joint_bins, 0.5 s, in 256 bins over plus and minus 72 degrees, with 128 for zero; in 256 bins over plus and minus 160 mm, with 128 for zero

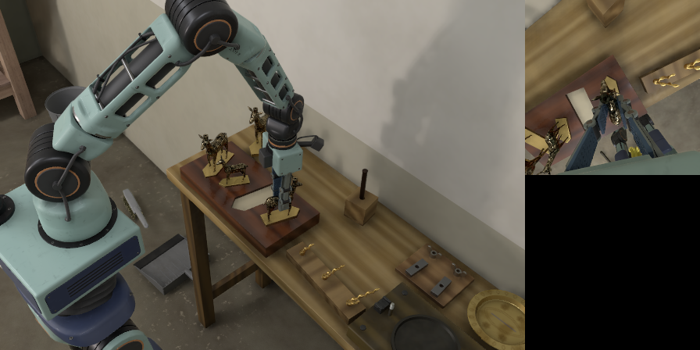R joints 34 43 22 110 -29 32 31, 470 -132 104, 0 0 -100, -40 -92 0, 23. Torso joints 452. Base. Camera -243 -759 1081, 52 50 -69, 69 -72 0

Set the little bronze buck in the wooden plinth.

128 129 128 128 128 128 128 0 128 128 128 128
